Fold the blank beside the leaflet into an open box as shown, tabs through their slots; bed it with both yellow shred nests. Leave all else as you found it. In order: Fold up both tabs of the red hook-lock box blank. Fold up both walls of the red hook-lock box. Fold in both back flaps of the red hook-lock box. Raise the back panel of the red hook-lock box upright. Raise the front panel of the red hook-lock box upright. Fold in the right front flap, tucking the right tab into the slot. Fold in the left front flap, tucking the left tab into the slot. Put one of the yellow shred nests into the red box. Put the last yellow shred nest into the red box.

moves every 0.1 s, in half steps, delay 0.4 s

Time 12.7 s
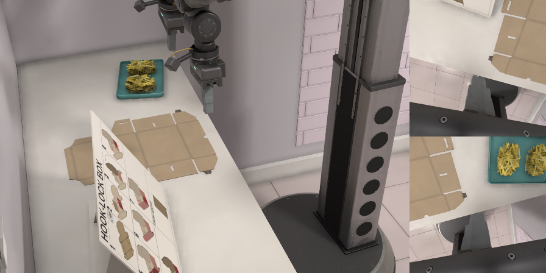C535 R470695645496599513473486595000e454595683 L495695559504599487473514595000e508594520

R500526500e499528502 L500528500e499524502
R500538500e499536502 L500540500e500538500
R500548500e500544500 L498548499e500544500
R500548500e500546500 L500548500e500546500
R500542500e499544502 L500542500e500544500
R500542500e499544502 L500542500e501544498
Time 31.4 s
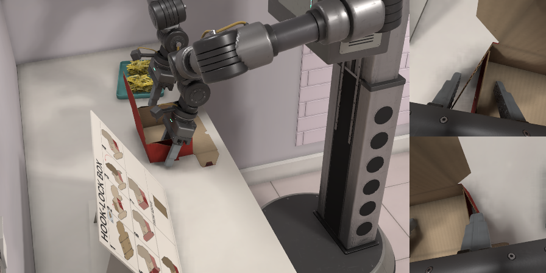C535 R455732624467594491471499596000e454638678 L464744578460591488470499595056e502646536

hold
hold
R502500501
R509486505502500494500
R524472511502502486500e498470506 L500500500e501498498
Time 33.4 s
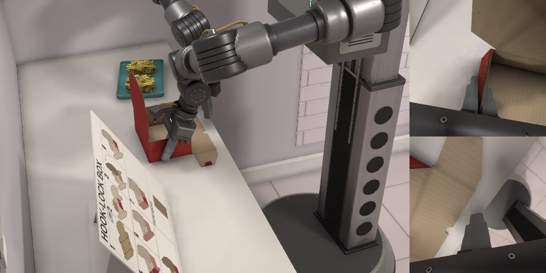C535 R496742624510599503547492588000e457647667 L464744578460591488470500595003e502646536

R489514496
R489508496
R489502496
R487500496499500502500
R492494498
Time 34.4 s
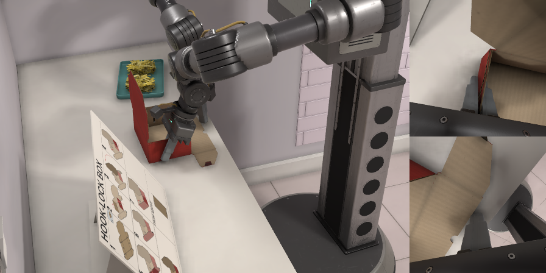C535 R492744624510599504546492588000e457648667 L464744578460591487470500595003e502646536

R471458491495478517500
R465462491494456519500e497454495
R461470492496438520500e499458496
R456480493500426519500e499466498
R454488494505422518500
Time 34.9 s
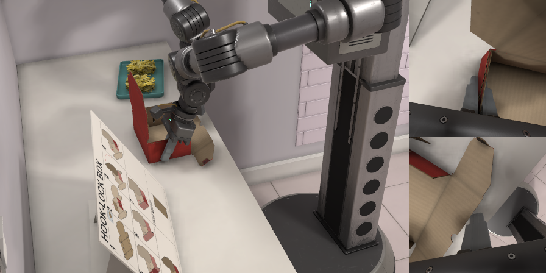C535 R488736623498600500540500592000e457640666 L464744578460591487469500595003e502646537

R461498497507432512500
R471506499507450504530
R479514508503474497500
R484520518503494490540
R486526525505502485540
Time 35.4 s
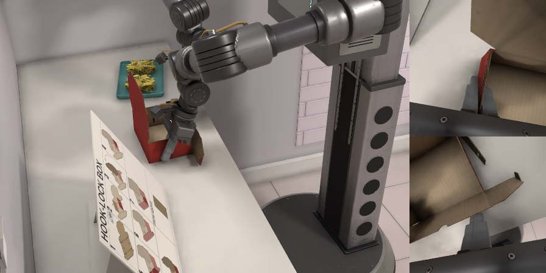C535 R478731621485599496480501598000e456633666 L464744578460591487469500595003e501646537

R487524521505500483537
R488518513505486485500
R489514503503470490500
R487514496504452495500e501496490 Le502500501
R485514495504438499500 L501500502
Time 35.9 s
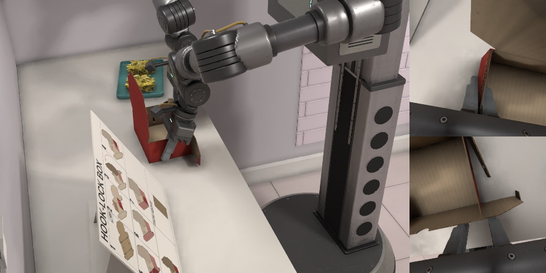C535 R473736625495600499469500595045e455636674 L464744578460591487469500595003e501646537

R483502493502432501500
R487498494500434500500
R486498492500438500500
R488498490500444500500
R490500491500454500500
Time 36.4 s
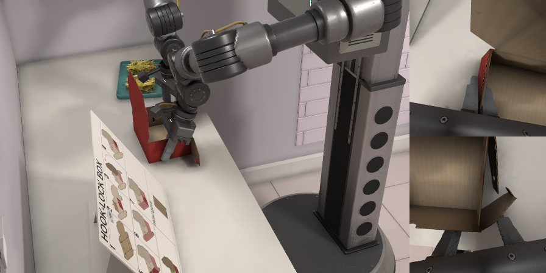C535 R470738625500600500432500573055e455635674 L464744578460591487469500595003e502646537

R492500491499462502500
R495500494499472502500
R498498493498478499500
R499498496498488499500
hold
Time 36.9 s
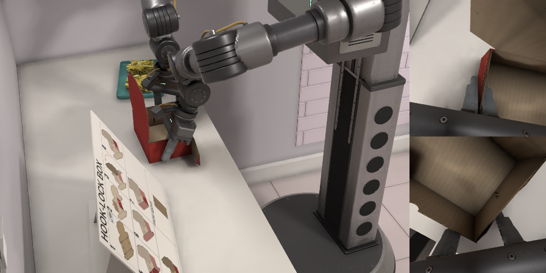C535 R467738623500600501406500535055e455633671 L464744578460591487469500595003e502646536

hold
L500498506500504500527
hold
hold
hold
R500500500 L500500500
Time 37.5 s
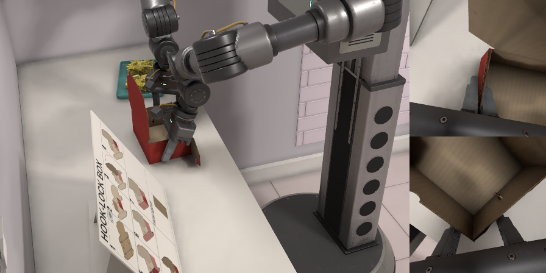C535 R466738623500600501403500525055e455632671 L464744577460591487469500595003e502646536

hold
R500486500500502500500 L501482498501498498500
R498462501500508500500e501464502 L501450496502494492500
R497444503500516500496e501454511 L511424497504494487500
R502440507500522500500 L529414501506496481500
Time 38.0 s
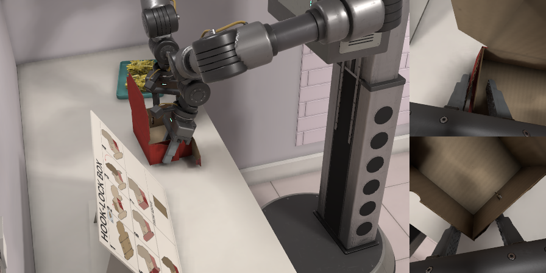C535 R466738622500600500403500525055e455632671 L464744578460591488470500595030e502646537

R497452503496542505488 L554426500511500478470
R478472495492572514500 L583452494519502479500e526458437
R466500488485594523496 L607490487526504485500
R465526485480598525500 L618526477530506492500
R474544488479582521500 L596558475530506499500
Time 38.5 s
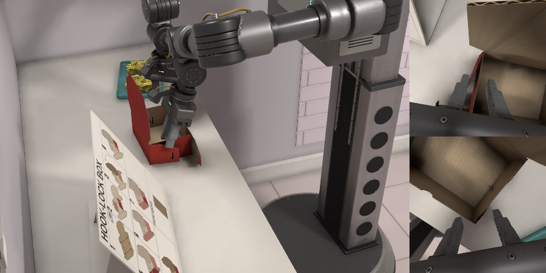C535 R466726623498600499410499543041e455624674 L470727578471595491467499595030e502634532

R483552493483556516500 L548574479527504502500
R490544499489530509464 L511564485520504504500
R496524501 L499534491510502503500
hold
hold
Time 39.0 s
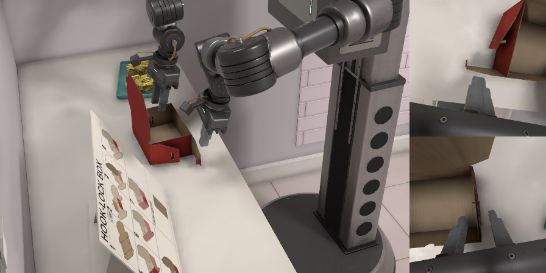C535 R459732621477597492462499592037e455632674 L493734573477596515471478593000e517644507

hold
R500500500
L494504498
L482508497
L472508496
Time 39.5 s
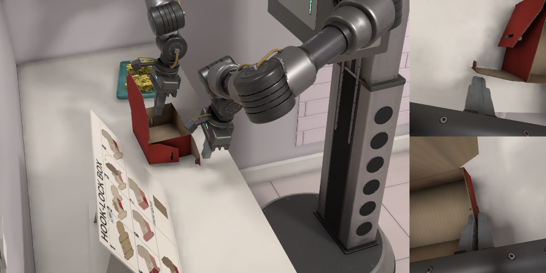C535 R458735621475597491466500594004e455635674 L492739572475595519472474593000e522649503

L466504494
L463502497
L459500504
R500500500500500500500 L459500512
L463498520
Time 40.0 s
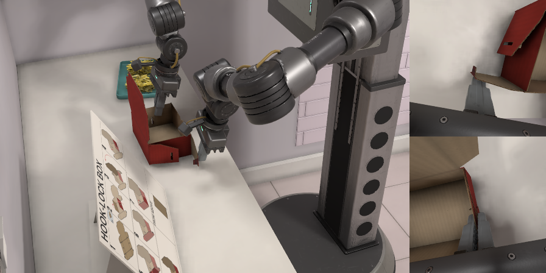C535 R458735621475597491466500594004e455635674 L487740571476595519472474593000e521649504

L470498524
L478498525
L484500524e480494525
L489500522e483494522
L492500519e488500517
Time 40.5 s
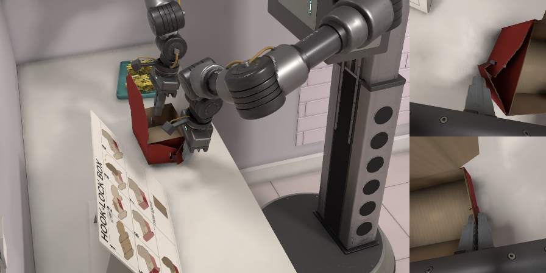C535 R458735621475597491467500594004e455635674 L478740575476595519472474593000e517649509

L494498519
L498498512
R504500493 L504498495
L504498487
hold
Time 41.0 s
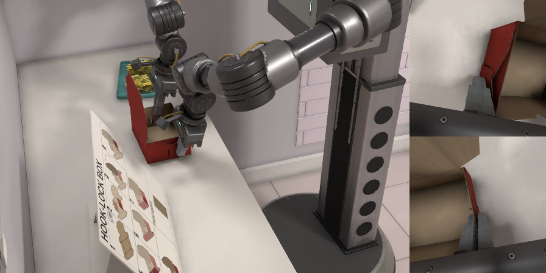C535 R457735622475597492467499594004e455635674 L475740579476595518472475593000e513649514

hold
L502500501
hold
R500500500500500500532
hold
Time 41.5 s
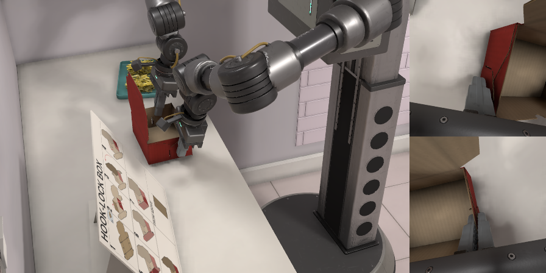C535 R458735621475597491467500594004e455635674 L476740577476595519472474593000e514649512

hold
hold
hold
hold
R500496500 L501498496500500500510
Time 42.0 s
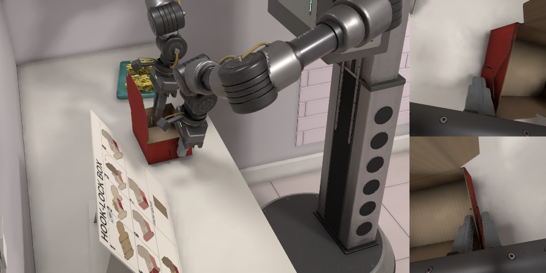C535 R458735621475597491467500594031e455635674 L476740577476595519472474593000e515649512

R502476501499500502500 L508494488496500499506
R503452505499500504509e499458502 L518488476492498498515
R499426518498500508500e499438516 L529474465489498496500
R492418539498500508525e499428546 L538462457485496495540
R476438572498500506500 L544452457483496495536
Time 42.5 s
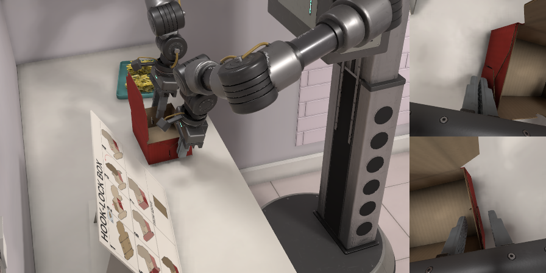C535 R458734621475596491467500594036e455634674 L476740576476595518472475593010e515648512

R460468603498500506523 L545444462481496492540
R453490619 L541444469481496492530
R454500624500502500505 L537450476481498492527
R460504624503508497500 L529462480485498493500e488448519
R466504625507512492500e532500621 L520472483490498497500e488452517
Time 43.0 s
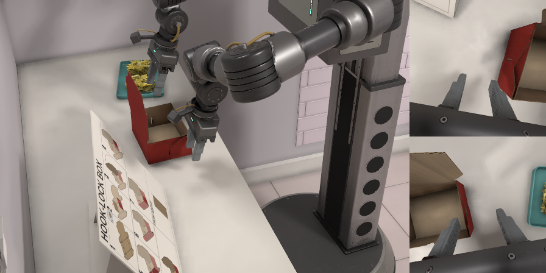C535 R454718634469595489467500594075e454621690 L486730566479598505469488594053e515637509

R472506625508514488500e536494607 L511486491494498498500
R474506626508518486500
R475508628509518484500
R476512627509518484500
R481526605508516486500e529526555
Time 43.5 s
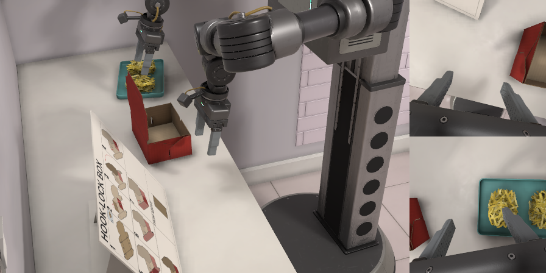C535 R443718667473596494473498596080e461621724 L493721561483598494466499594080e513626512

R486540581507512490500e519536535
R491546550506508494500 L501500498
R495540524
R498524506
hold
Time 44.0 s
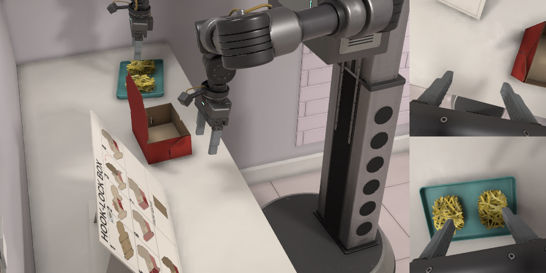C535 R438724696486599504487494599080e469626741 L493721562483598494466500594080e513626512

R501500498
hold
hold
R508520507500508500500
R517538513500516500500
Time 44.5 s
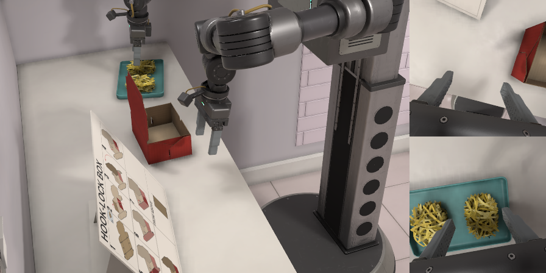C535 R437730699487599506489493599080e469630741 L493721561483598494466500594080e513626512

R515552513500514500500
R505554506
R500542500
R500524500500498500467
hold
R502502501
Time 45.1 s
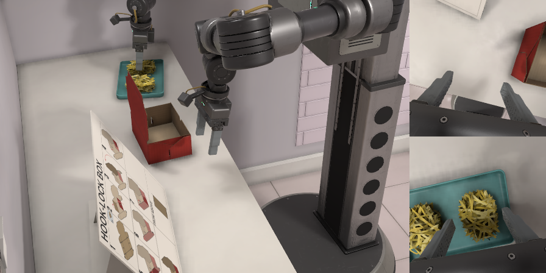C535 R440738701487599507496493600080e469635741 L493721561483598494466500594080e513626512

hold
hold
hold
R501496498
R502476492
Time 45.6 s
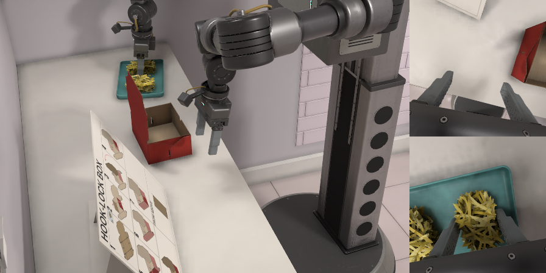C535 R440743701487599507496493600047e469637741 L493721561483598494466500594080e513626512

R503452484
R506426473e497456495 Le501500498
R510412459499498502500e493448488
R513420429498494506500e481454465
R516442400496488507500e469466443
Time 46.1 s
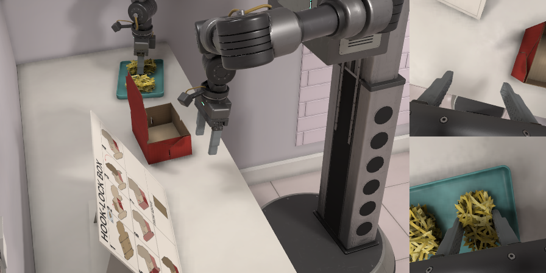C535 R440738699487599506496493600047e469635741 L493721561483598494466500594080e513626512

R516466379495484509500
R514484372495482511500
R515494369492480512500
R518494367492480514500e466498393
R519494370492480514500e471500389
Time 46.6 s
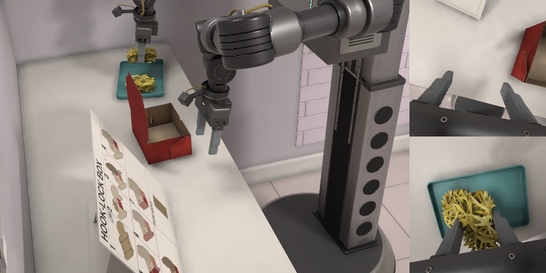C535 R443721679481598503489495599047e463625730 L493721561483598494466500594080e513626512

R519494370494480513500e478498387
R521496370495484509500e485504378
R527496370496488507500e493504372
R533496372496494505500e502502369
R538498376e512500372
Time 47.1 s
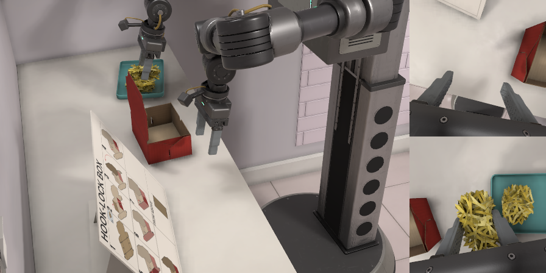C535 R448719645470595492472499596047e455625702 L493721561483598494466500594080e513626512

R540498376
R541500381
R538504390
R532512409
R521522439
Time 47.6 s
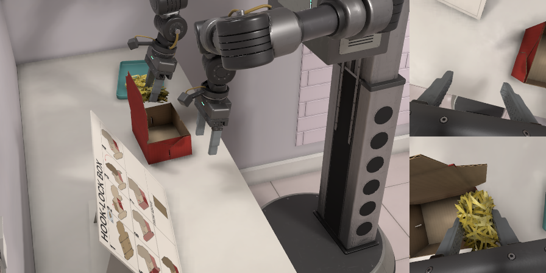C535 R456719612468594489467500594047e456625668 L493721561483598494466500594080e513626512

R511530466
R504522487
hold
hold
hold
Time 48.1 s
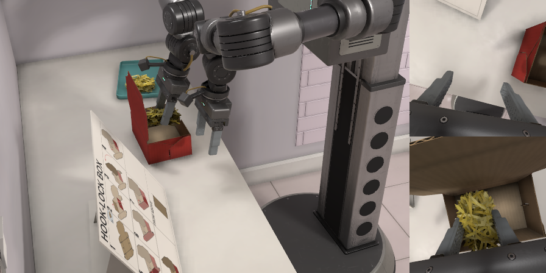C535 R463723592468594489467499594047e463631648 L493721561483598494466500594080e513626512

hold
hold
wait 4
R500524500
R498548499
R500564500
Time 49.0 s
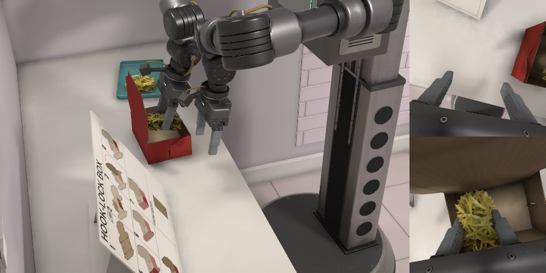C535 R463724591468594489467500594047e463631648 L493721561483598494466500594080e513626512

R501566498e507544492
R502560501
R500546500
R500530500
R500518500500500500519
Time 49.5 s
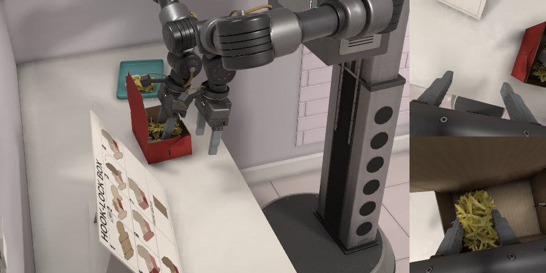C535 R463736591468594489467500594047e464640647 L493721561483598494466500594080e513626512

R500508500
hold
hold
R502496501
R499478502
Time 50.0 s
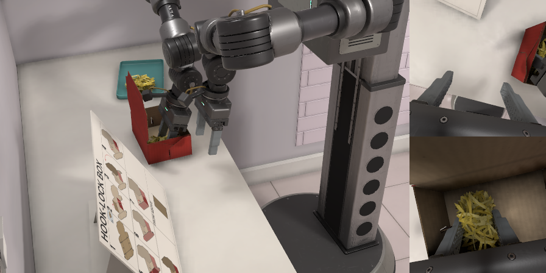C535 R463744591468594489467499594062e465645646 L493721561483598494466500594080e513626512

R499452502
R499422502
R500406508500500500503
R488410538
R475428574500500500505e471432573
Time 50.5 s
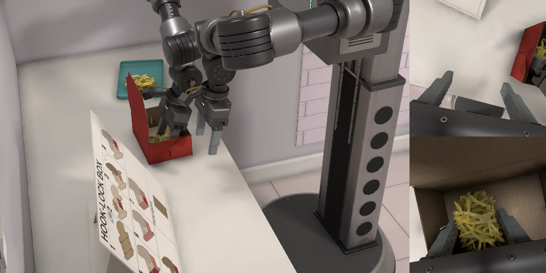C535 R463739591468594489467500594066e464642646 L493721561483598494466500594080e513626512

R465458600e466458596
R460484617501500498504e466478617
R461498622
R461500622500502500500
R463498621500506500500
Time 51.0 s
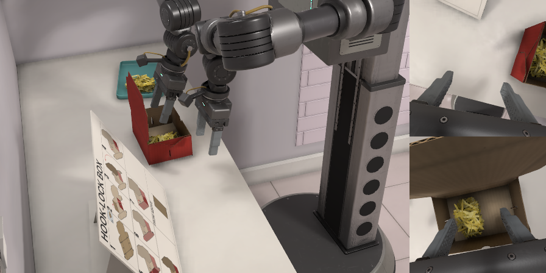C535 R459719604467594488466500594073e458626660 L493721561483598494466500594080e513626512

R465500621500510500500
R468504624502516501500e507498621
R470506625502522501503e514496611
R472506625500526500500e522498613
R473508622500526500500
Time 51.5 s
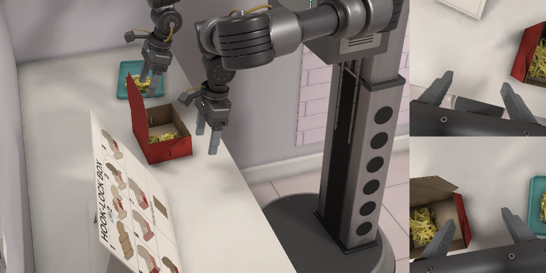C535 R449719636467594489470500595077e454626694 L493721561483598494466500594080e513626512

R477524604500522500500
R481542582502518501500
R489548549502512501500
R494540519
R499524504
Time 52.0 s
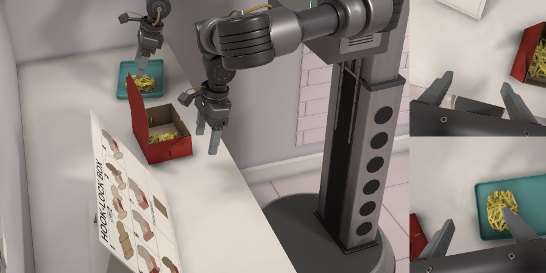C535 R442722666466594496490501599080e460627722 L493721561483598494466500594080e513626512

R499508502500500500500
hold
hold
hold
R504518501
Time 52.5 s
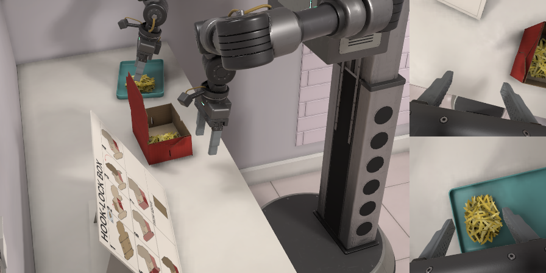C535 R440730673465594499495500600080e461633727 L493721561483598494466500594080e513626512

R508538502
R505554504
R501554502
R502542501e498522493
R500524500500500500467e500514494
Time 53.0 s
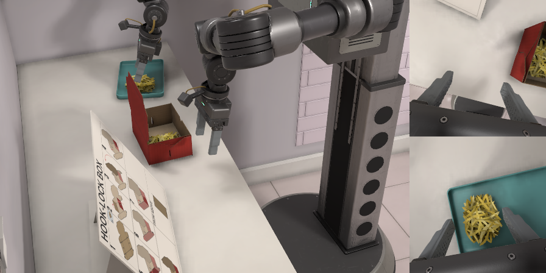C535 R441734673466594498495500600080e461636727 L493721561483598494466500594080e513626512

R501510498e499506496
hold
hold
hold
R500500500500500500494
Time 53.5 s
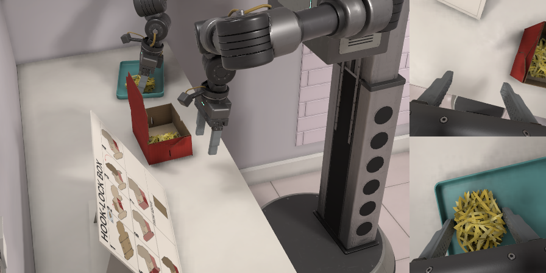C535 R441743674466594499495500600080e461642726 L493721561483598494466500594080e513626512

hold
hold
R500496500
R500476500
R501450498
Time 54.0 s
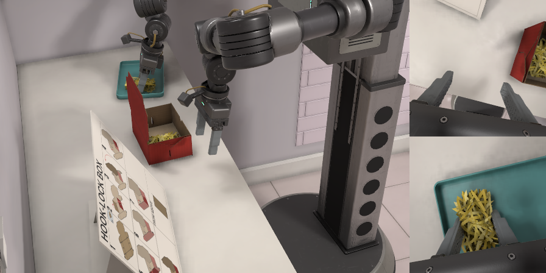C535 R441743674466594499495500600045e461642725 L493721561483598494466500594080e513626512

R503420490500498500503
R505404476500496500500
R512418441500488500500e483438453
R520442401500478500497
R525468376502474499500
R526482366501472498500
